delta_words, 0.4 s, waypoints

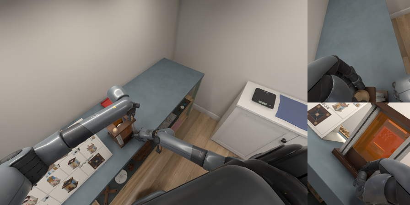R -84 796 358, -32 94 12, -87 -34 35, 0, tips 35 77 94, 30 110 121, 6 40 65, -13 37 60. L -134 599 406, -6 95 -31, -16 -31 -94, 18, tips 17 -30 123, 25 -65 124, 6 -65 124, -13 -40 64. Base. Camera 800, 0 76 65, 100 0 0

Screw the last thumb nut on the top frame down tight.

R right 3 down 9 tipnear 1 tipright 2t500500500i500488503m500500500r500500500 L left 1 down 2 near 2 tipnear 1 cw 54 close 15t500491498i500505499m500506498r500500496 B500500500
